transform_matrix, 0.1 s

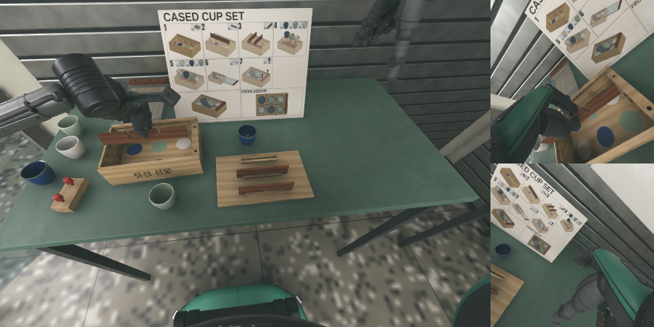R 477 -273 1091, 0 0 -100, 100 0 0, 96, tips 15 -12 123, 21 106 124, 4 106 125, -13 107 122, -28 104 102. L 520 194 904, 2 15 -99, -100 -5 -3, 0, tips 15 -40 124, 24 -54 125, 7 -54 126, -9 -41 57, -21 -39 54. Base. Camera 146 -9 1258, 58 -8 -81, -10 -99 2
right matrix: 0.000 1.000 -0.001 0.477 1.000 0.000 0.000 -0.273 0.000 -0.001 -1.000 1.091; gripper: 0.096; thumb: 0.015 -0.012 0.123; index: 0.021 0.106 0.124; middle: 0.004 0.106 0.125; ring: -0.013 0.107 0.122; little: -0.028 0.104 0.102
left matrix: 0.056 -0.998 0.024 0.520 -0.988 -0.052 0.146 0.194 -0.145 -0.032 -0.989 0.904; gripper: 0.000; thumb: 0.015 -0.040 0.124; index: 0.024 -0.054 0.125; middle: 0.007 -0.054 0.126; ring: -0.009 -0.041 0.057; little: -0.021 -0.039 0.054
base: 0.000 0.000 0.000

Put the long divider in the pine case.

left matrix: 0.050 -0.996 0.071 0.521 -0.987 -0.039 0.159 0.192 -0.155 -0.078 -0.985 0.900; thumb: 0.018 -0.058 0.116; index: 0.022 -0.046 0.122; middle: 0.006 -0.045 0.122; ring: -0.010 -0.041 0.056; little: -0.020 -0.039 0.054
